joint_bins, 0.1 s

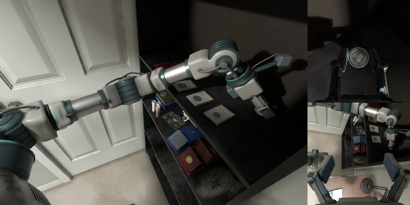R joints 121 44 -46 102 -57 90 -20, 348 -110 1383, 28 73 -63, 91 2 42, 96. L joints 90 17 -49 66 -117 74 5, 736 60 1140, 62 -44 -66, -57 -82 1, 43. Torso joints 305. Base. Camera 312 -106 1437, 26 69 -67, 94 -35 0

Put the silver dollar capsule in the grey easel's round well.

128 128 128 128 128 128 128 255 128 128 128 128 128 128 128 107 128 128 128 128
